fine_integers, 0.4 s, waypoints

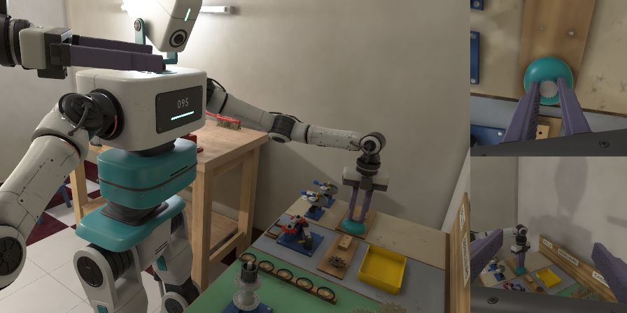R 253 -247 540, 70 71 -7, 71 -70 -6, 128. L 606 330 48, 0 0 -100, 98 18 0, 25. Base. Camera 613 -674 580, -39 85 -35, 90 44 6
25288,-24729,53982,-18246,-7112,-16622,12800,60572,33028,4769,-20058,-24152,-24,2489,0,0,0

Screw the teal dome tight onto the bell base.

25287,-24733,53982,-18247,-7112,-16623,12800,60029,33134,10857,-18839,-25113,-30,41,0,1,2
